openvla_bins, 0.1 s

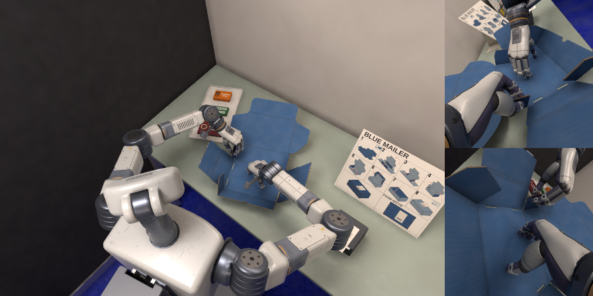R 149 138 1527, 13 56 82, -48 -69 55, 78, tips 15 0 125, 20 93 125, 4 93 125, -12 94 122, -28 95 107. L 49 20 1560, 7 67 73, -93 -22 30, 2, tips 11 -37 124, 20 -54 124, 5 -54 126, -13 -54 123, -27 -55 109. Base. Camera 1352, -12 -57 -81

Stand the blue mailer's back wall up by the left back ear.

128 128 128 128 128 128 202 128 128 128 128 128 128 128 128 128 128 128 128 128 128 128 128 128 128 128 128 128 42 129 130 128 128 126 128 128 125 128 128 126 128 128 126 128 128 128 128
